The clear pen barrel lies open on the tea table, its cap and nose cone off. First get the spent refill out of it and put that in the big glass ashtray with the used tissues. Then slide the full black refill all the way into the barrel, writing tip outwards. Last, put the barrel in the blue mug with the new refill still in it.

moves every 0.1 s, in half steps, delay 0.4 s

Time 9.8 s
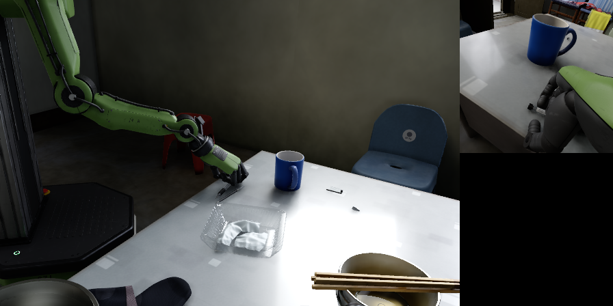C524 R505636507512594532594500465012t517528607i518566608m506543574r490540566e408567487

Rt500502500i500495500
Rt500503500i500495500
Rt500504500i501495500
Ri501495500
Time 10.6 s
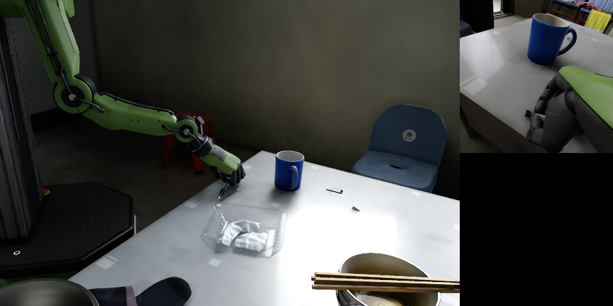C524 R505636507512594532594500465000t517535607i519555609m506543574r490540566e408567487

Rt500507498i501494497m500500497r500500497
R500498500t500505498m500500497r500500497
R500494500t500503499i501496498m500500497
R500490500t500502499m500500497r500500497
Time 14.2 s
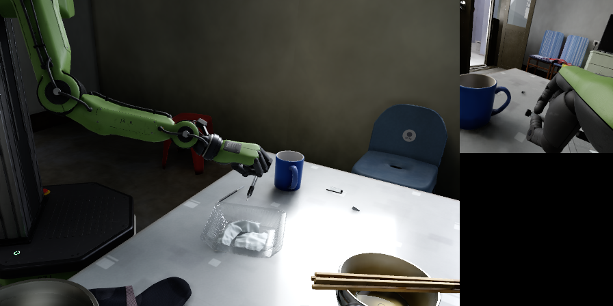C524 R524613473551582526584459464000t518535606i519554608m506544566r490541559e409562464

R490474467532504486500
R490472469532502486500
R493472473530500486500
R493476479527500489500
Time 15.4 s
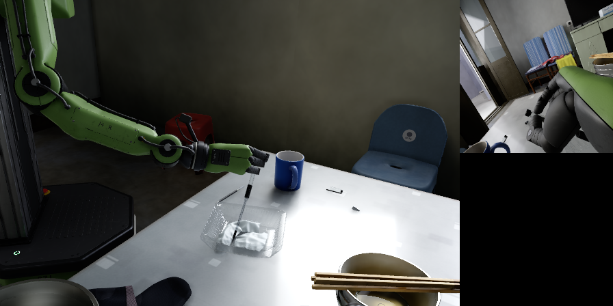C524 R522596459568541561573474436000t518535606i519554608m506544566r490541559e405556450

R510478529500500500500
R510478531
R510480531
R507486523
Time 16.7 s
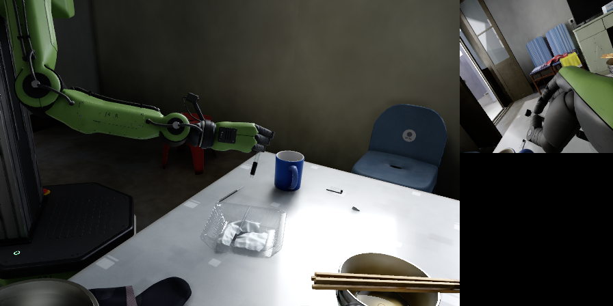C524 R525586469568539563573477436000t518535606i519554608m506544566r490541559e404557451

R455530492473502526500
R451532492473502526500
R448532490473502526500t500502500i501496498m500500501
R444534489473500528500
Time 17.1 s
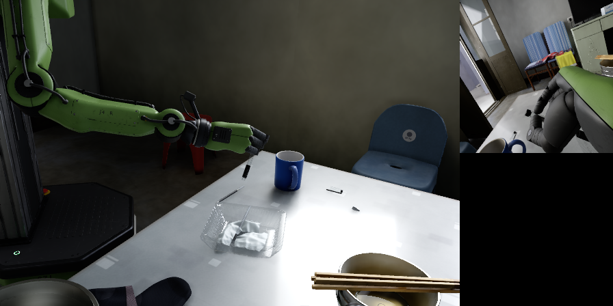C524 R521590468565550558574477437000t518535606i519554608m506544566r490541559e400556449

R442536491473500528500
R440538491475500527500
R440540489477500527500
R440548489481500527500
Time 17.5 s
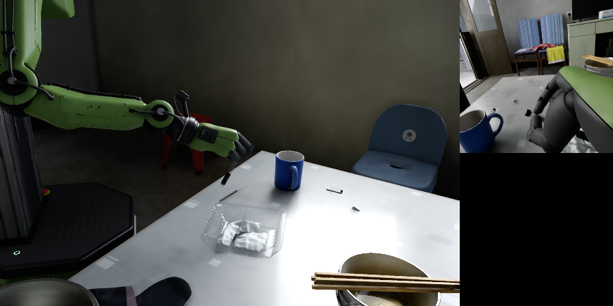C524 R510597465555571545577479440000t518535606i519554608m506544566r490541559e394555445

R444554491485498524500
R449564492491498521500
R451570492494500519500
R455572494496500517500
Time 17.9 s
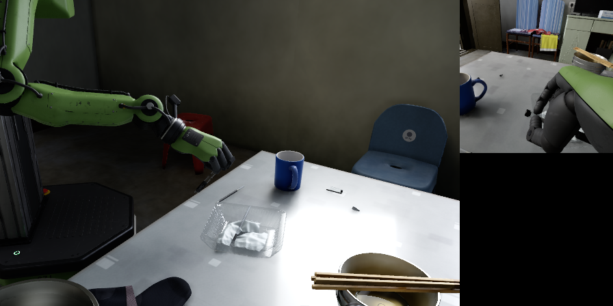C524 R498606462539587530581484443000t518535607i519553608m506544567r490541559e388554443

R457570493498500514500
R465562494499500510500
R473550495501500506500
R488534498
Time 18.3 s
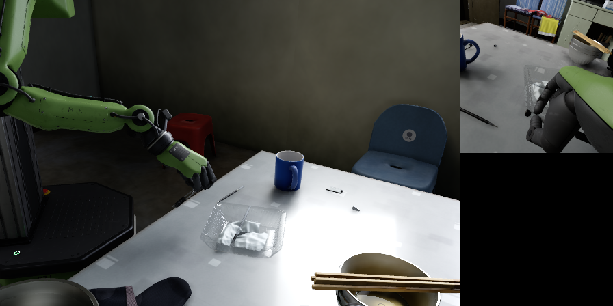C524 R486619460525594523583492444000t518535607i519553608m506544567r490541559e384555446

R494524501
R500514500502500500500
R500508500i500498498
Rt500501500i500499500
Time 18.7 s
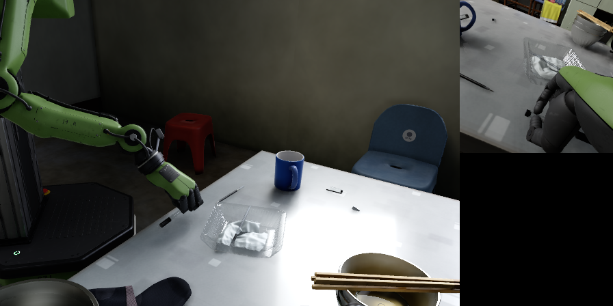C524 R478632458518596522583497445000t518535607i519553608m506544567r490541559e382558450

Rt500499500i500501500
Rt500497500i500502500
Rt500496500i500504499
Rt500495500i499506500
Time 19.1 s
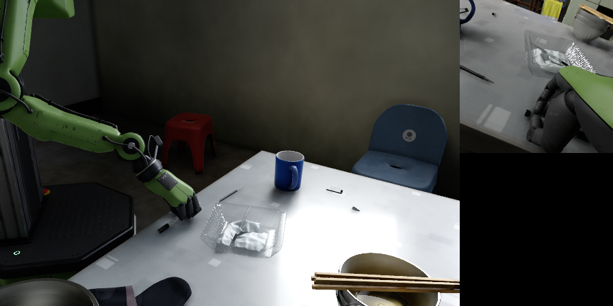C524 R478636458518596523583498445000t518535607i519553608m506544567r490541559e382559451

Rt500496500i499509500m500499504r500499503
Rt500499500m500499505r500499505
Rm500500505r500499505
Rm500500504r500500504
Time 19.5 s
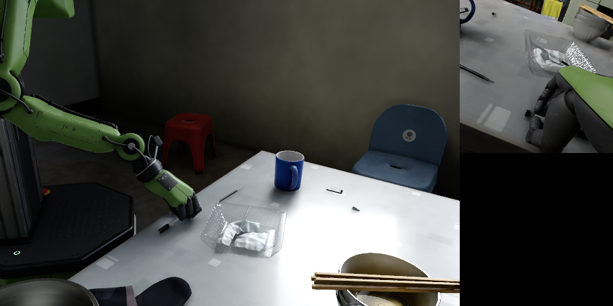C524 R478636458518596523583498445003t518532607i519556608m506544567r490541559e382559451

hold
hold
R500492500498500502500
R500484502
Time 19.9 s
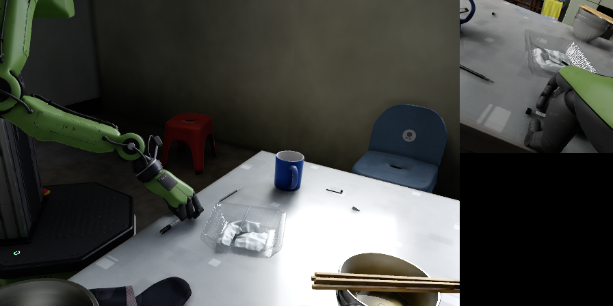C524 R478636458518596523583498445010t517529607i518564608m506543571r490540563e382559451

R501476510496500502500
R505472522495498507500
R512476547497498508500
R520486566499496510500
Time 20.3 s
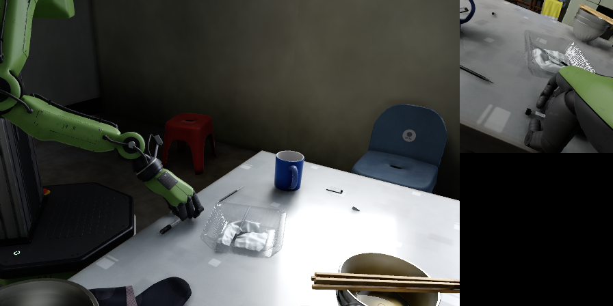C524 R478635458517596522583498445010t518530607i518565608m506543574r490540566e382559451

R537496570501494508500
R556498561501494504500
R572498545500492500500
R578498530499492496500
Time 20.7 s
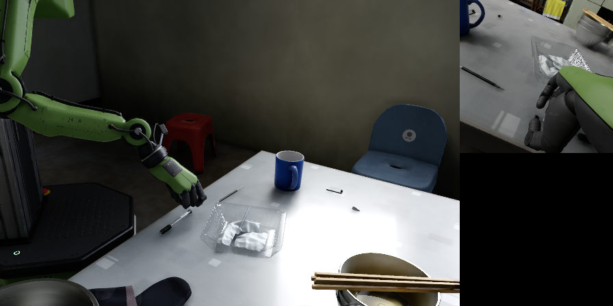C524 R479630465512597521584501445010t518530607i518565608m506543574r490540566e383559452

R565498518499494494500
R544498511499496496500
R521498503
hold
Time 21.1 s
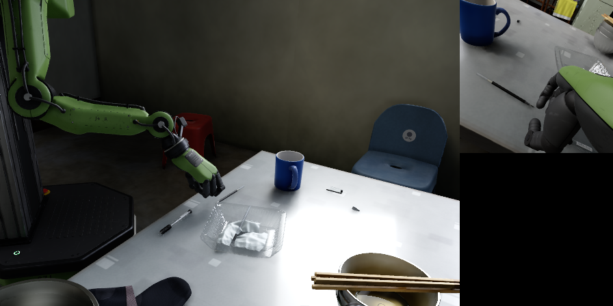C524 R491629476509597521586503450010t518530607i518565608m506543574r490540566e392564464

hold
hold
R500500500
hold
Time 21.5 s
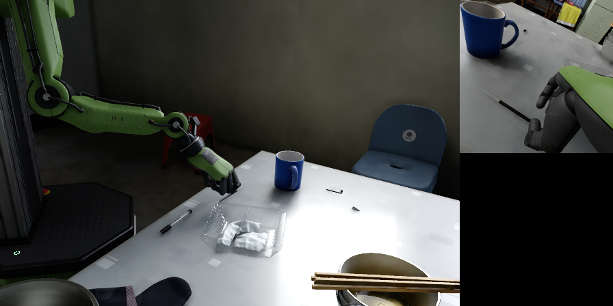C524 R499629478511597521588501452010t518530607i518565608m506543574r490540566e401565468

R500506500
R502514502
R502522502502500498500
R502526502
R500524500502500498500
R502518500502500498500
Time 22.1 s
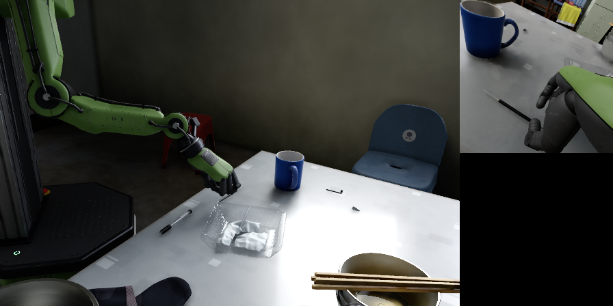C524 R499630478511597521588501452010t518530607i518565608m506543574r490540566e401565468

R500512500
R500506500
R500504500
hold
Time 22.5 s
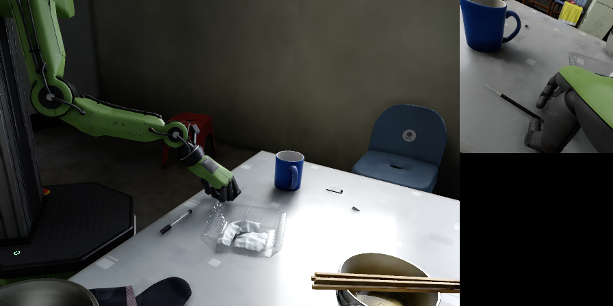C524 R500635479512597522588500452010t518530607i518565608m506543574r490540566e402565470

hold
Rt500505500i500496500
Ri500495500
Ri500495500
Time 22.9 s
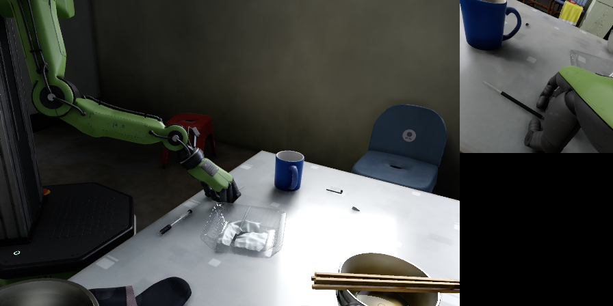C524 R500636479512597523588500452010t518530607i518565608m506543574r490540566e403565470

Ri501495500
Ri501495500
Rt500501500i501495500
Rt500502500i500495500
Rt500503500i500495500
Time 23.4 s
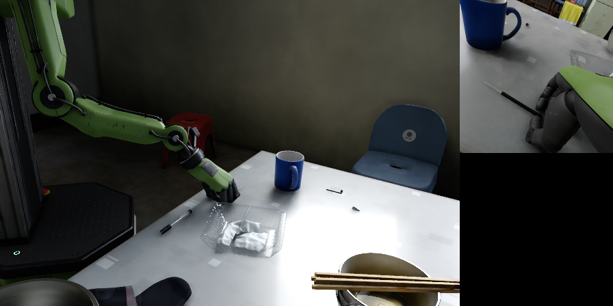C524 R500636479512597523588500452003t518534607i518560608m506543574r490540566e403565471

Rt500504499
Rt500500499i500499499
Rt500501498i500498498
Rt500502497i501496497m500500497r500500497
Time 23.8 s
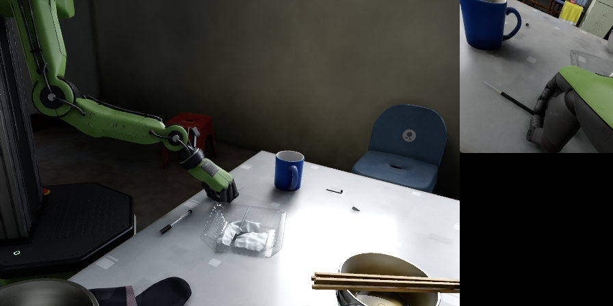C524 R500636479512597523588500452000t518536607i519555608m506543574r490540566e403565471

hold
R500496500t501503499m500500497r500500497
R500494500t500502499i500498499m500500497r500500497
R500492500m500500497
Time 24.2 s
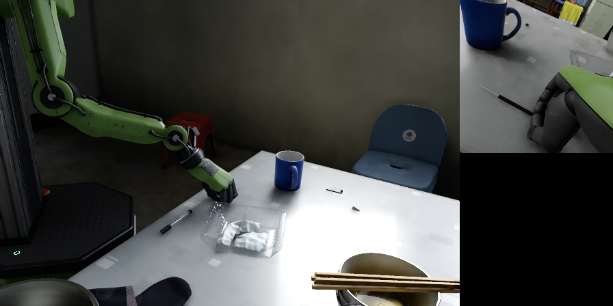C524 R500636479512597523588500452000t518537606i519553608m507543574r490540566e403565470

R500488500t500502499r500501498
R500482500498500502500
R500480500
R500478500498500502500
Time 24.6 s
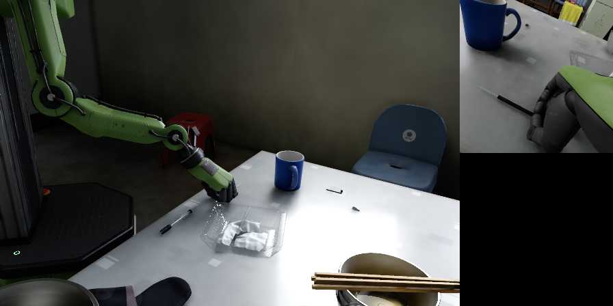C524 R500636479512597523588500452000t518536606i519552608m507543570r490540562e402565470

R500476500498500502500
R500478502
R500486502
hold
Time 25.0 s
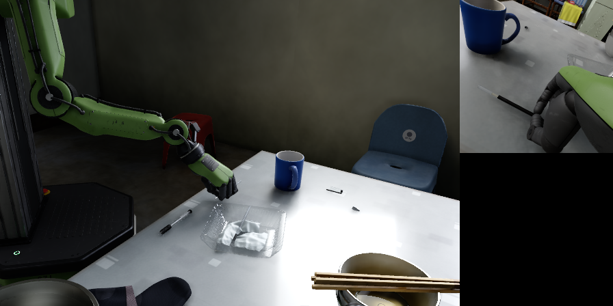C524 R500633479512597522588500452000t518536606i519552608m507543568r490541560e402565469

hold
hold
R487498492498500500500
R469496482496502502500
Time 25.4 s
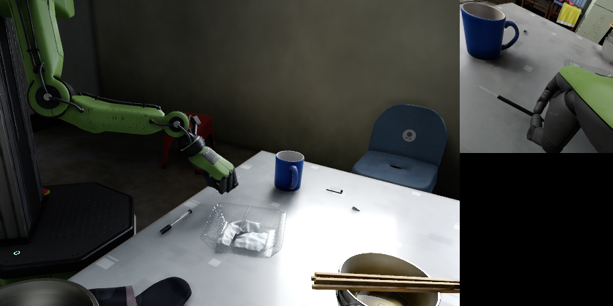C524 R500628479511597521588500452000t518536606i519552608m507543568r490541560e401565469

R445494465497504504500
R425492453495506505500
R412492445493506507500
R408490443491504507500
R406490443491502509500
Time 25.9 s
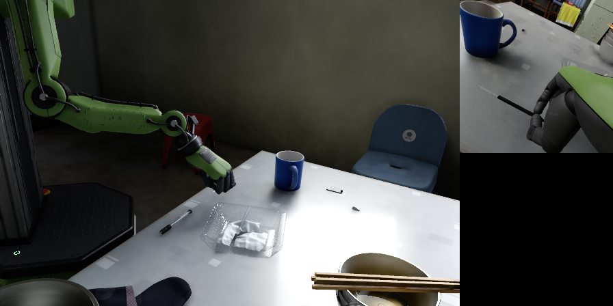C524 R497628477510598520587501451000t518536606i519552608m507543568r490541560e399565467

R408490441489500509500
R415492436489498507500t500503499i500497498
R428496426491496505500i500498499m500501499
R445504414490492501500t500502500
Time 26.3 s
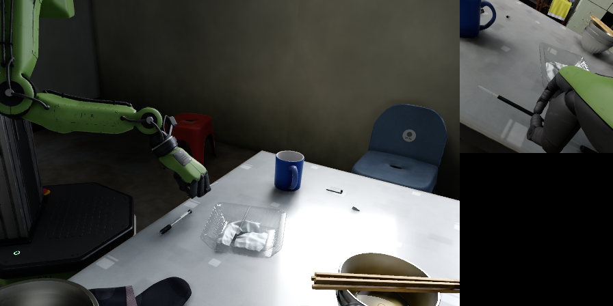C524 R480626465507599514586502448000t518536606i519552608m507543568r490541560e385560454

R460508404492490499500
R469510395494488499500
R472508393496488497500
R472508391499490496500
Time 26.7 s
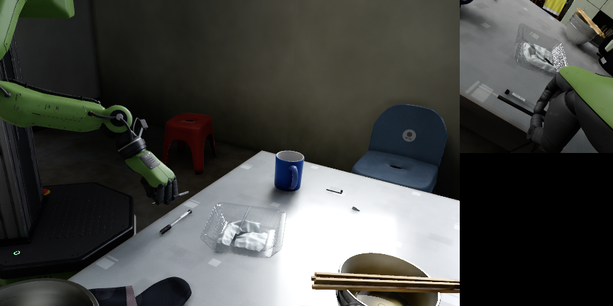C524 R462624451502600507586502449000t518536606i519552608m507544568r490541560e374549439

R475510396505492495500
R479514414509496493500t501503498i501496498
R484520440513500490500t501504498m500500499r500500499
R492526467515506490500t500504498r500501498
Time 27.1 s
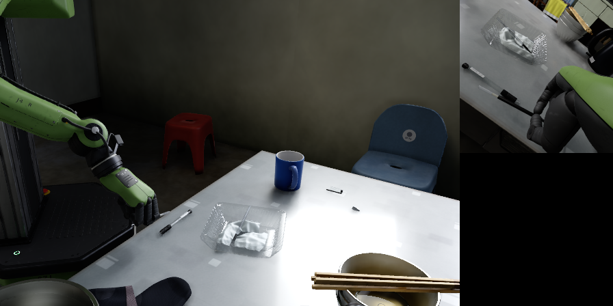C524 R455626430503600502590499456000t518536607i519552608m507544567r490541560e373535425

R498530488515508488500m500500498
R504526503511508491500t499503499i500497498m500500499
R505518507507506493500m500500501r500499501
R505508505t500503499r500499502
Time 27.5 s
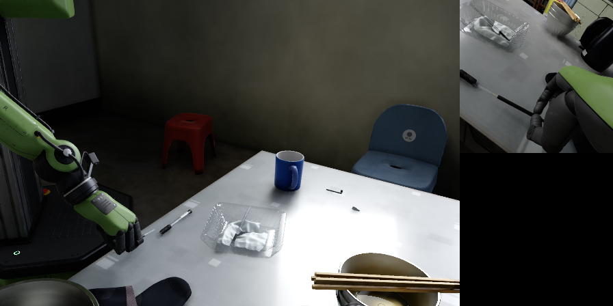C524 R450629412507599509591497459000t518536607i519552608m507544567r490541560e375528420

R502504504
R502500502500500500500
hold
hold
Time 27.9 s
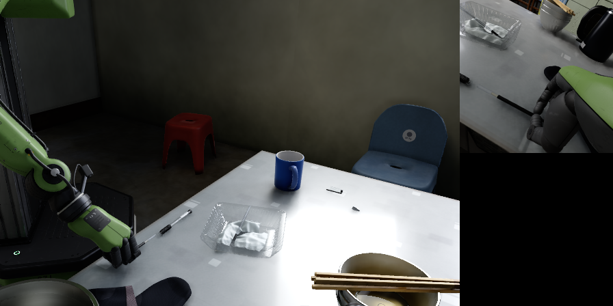C524 R450634411514598517589495454000t518536607i519552608m507544566r490542558e374534425

hold
R501502504
R503506506500498498500
R505504507
R505502507
R505500507
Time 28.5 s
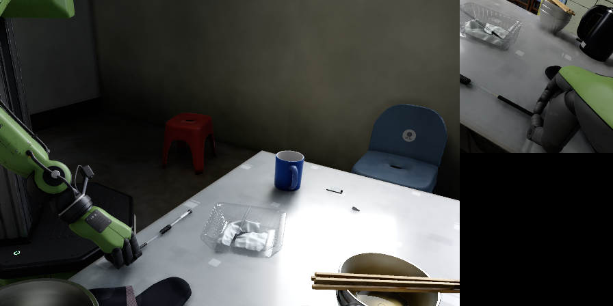C524 R451634412515597517589495454000t518536607i519552608m507544567r490541560e374535425

R503500508
R503498506
hold
R500498502
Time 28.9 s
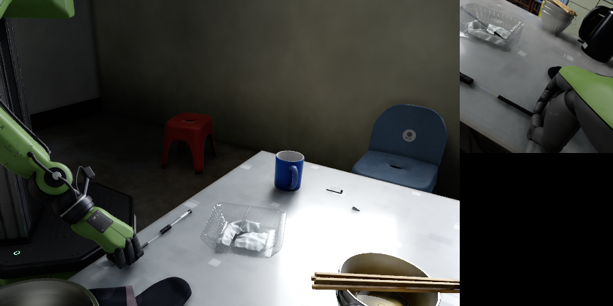C524 R452635413516597517589494455000t518536607i519552608m507544567r490541560e375536426

hold
hold
R500498502
hold
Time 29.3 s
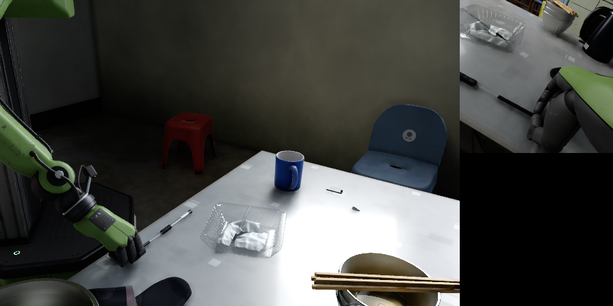C524 R452635414516597517589494455000t518536607i519552608m507544567r490541560e374537426

hold
R500500502
hold
R500502502
hold
R502502500
hold
R502502502
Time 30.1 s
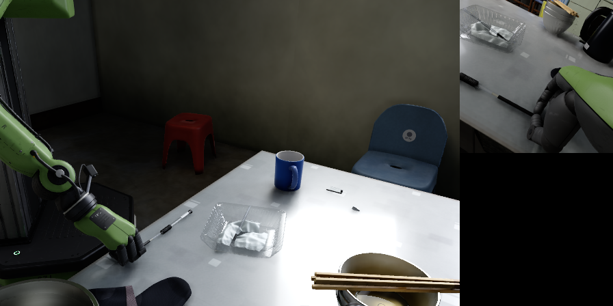C524 R452635415515597518589494455000t518536607i519552608m507544567r490541560e374536426

hold
R502500500
hold
R502500500
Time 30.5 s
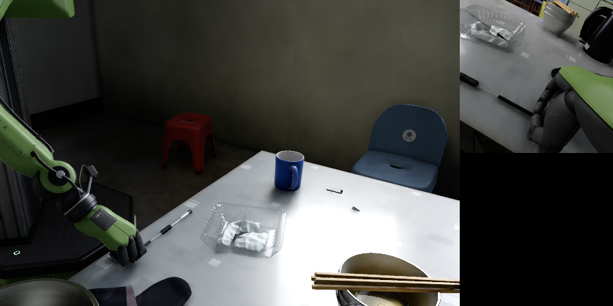C524 R453635415516597517589494455000t518536607i519552608m507544567r490541560e374537427

hold
hold
R500498502
hold
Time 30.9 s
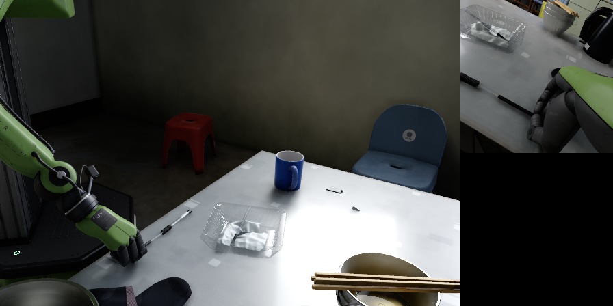C524 R453635415516597517589494454000t518536607i519552608m507544567r490541560e375537427

R500498502
R501500504
R503500508
R505500509
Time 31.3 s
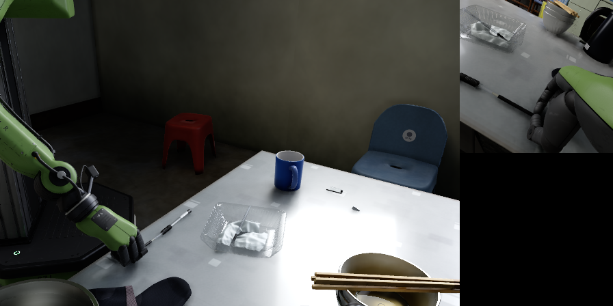C524 R453635415516597517589494454000t518536607i519552608m507544567r490541560e375537427

R507498509
R507500509
R505500509
R503500506500500500500
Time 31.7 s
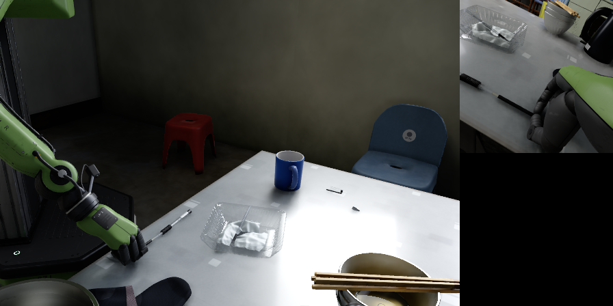C524 R453635416516597517589494455000t518536607i519552608m507544567r490541560e374537427

hold
hold
R506500503498496498500
R513500508496492497500
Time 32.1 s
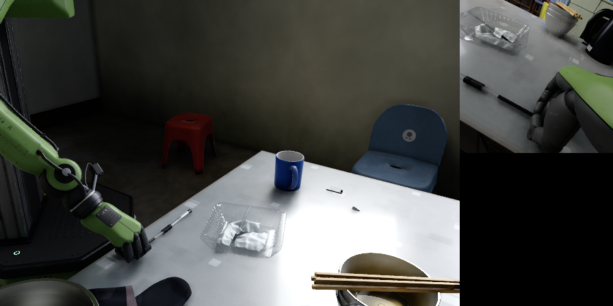C524 R455635418516597517589493455000t518536607i519552608m507544567r490541560e375538428

R516500516
R515500520
R513500525
R515500526
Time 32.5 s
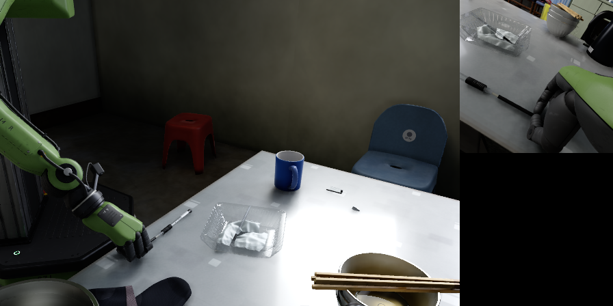C524 R456635419516597516590492456000t518536607i519552608m507544567r490541560e375538428

R516500528
R516500528500498500500
R515500526
R515500526500500500500
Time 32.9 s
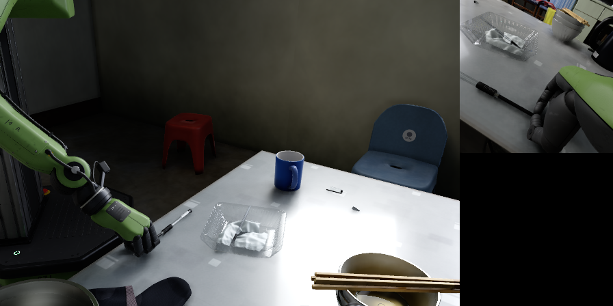C524 R459635423517597516590491458000t518536607i519552608m507544567r490541560e375541430

R513500525500500500500
R513500523
R510500519
R508500515500500500500
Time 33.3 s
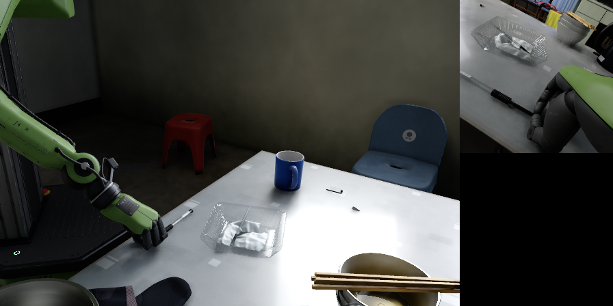C524 R462636429518597515590490458000t518536607i519552608m507544567r490541560e375543432

R505498509
hold
hold
R500500500
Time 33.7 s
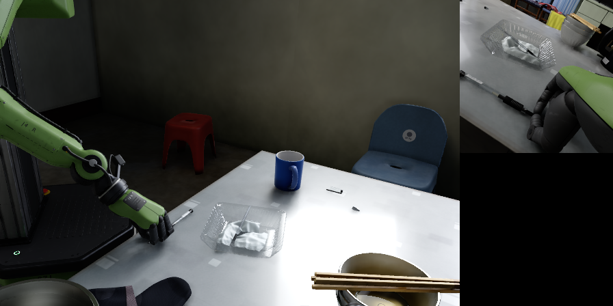C524 R464636433518597515590490458000t518536607i519552608m507544567r490541560e376546434

hold
Rt500502499i500498499m500500501
Rt500501500i500499500
Rt500499500i500501500m500500499
Rt500498500i500502500m500500499
Rt500496500i500504500
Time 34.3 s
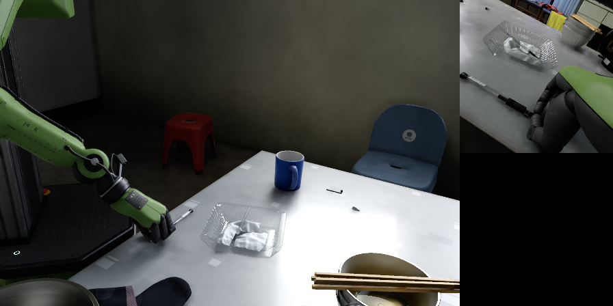C524 R465635434518597515590490458000t518536607i519552608m507544567r490541560e376546435

Rt500491501i499512500m500500502r500499502
Ri498512500m500499505r500499504
Rt500496500m499500506r500499504
Rm499500505r500500504
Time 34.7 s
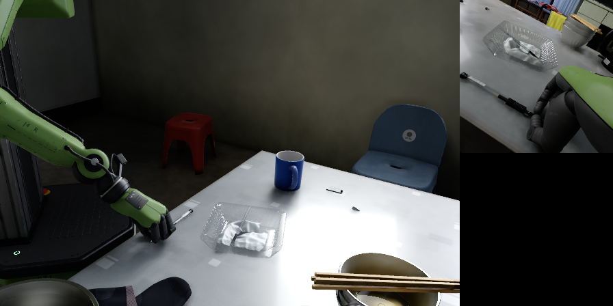C524 R465635434518597515590490458000t518535607i519553608m507544567r490541560e376546435

hold
Rt500500499
R500498500498500500500m500500501
R500494502496500502500
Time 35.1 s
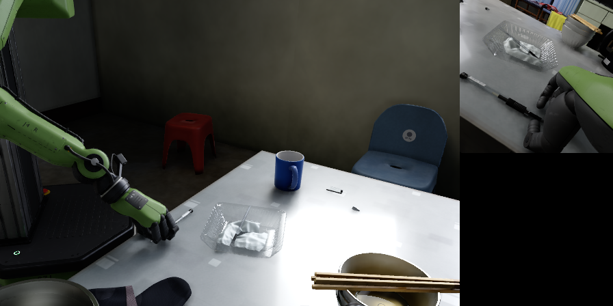C524 R465635434518597515590490458012t518528607i517565608m506544572r490540564e376546435

R505492509491502507500
R508494517486504514500
R513498527484508518500
R514502530484508520500
R513506527488506518500
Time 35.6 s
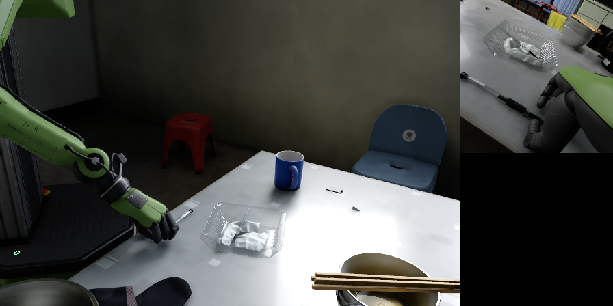C524 R465635434517598514590490458012t518528606i517566608m506544574r490540566e376546435

R508508519494504513500
R503508510
R501506504
R500504500
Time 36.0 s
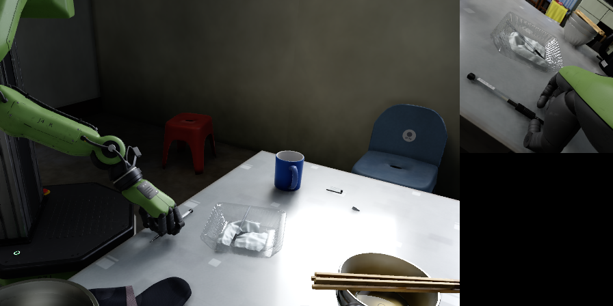C524 R467635438506600503589496455012t518528606i517566608m506544574r490540566e378550439

hold
hold
Rt500504500i501495499
Rt500505500
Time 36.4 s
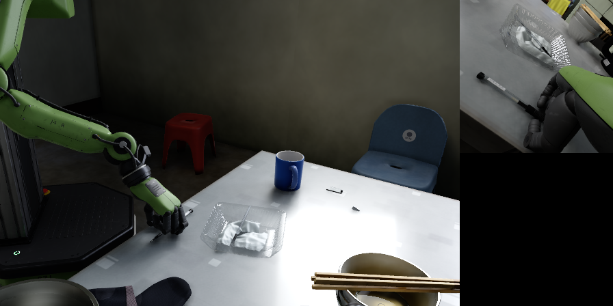C524 R468636441500600500589500453012t518528606i517566608m506544574r490540566e380553443

Ri501495500
Ri500495500
Ri500495500
Rt500501500i501495500
Rt500502500i501495500
